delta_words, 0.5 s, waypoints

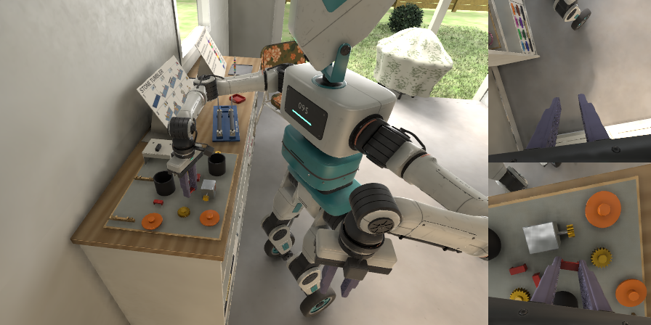R -174 692 672, 0 100 0, -43 0 -90, 31. L 205 573 273, 0 100 0, 99 0 -16, 32. Base. Camera 750, 1 64 77, 100 -2 0

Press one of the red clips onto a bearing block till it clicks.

R right 18 up 38 away 89 cw 14 close 31 L right 0 B500500500
